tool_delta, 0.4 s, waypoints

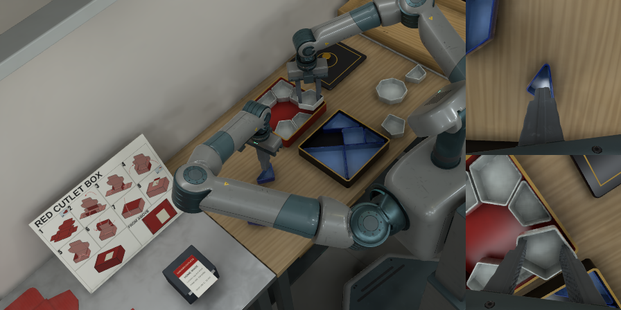R 43 1460 1282, 0 100 0, 100 0 3, 51. L -119 1470 1023, 0 100 0, -82 0 58, 0. Base. Camera 2419, -12 80 59, 99 15 0

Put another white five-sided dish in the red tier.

R501501506500500500503 L501499507500500501500 B500500500
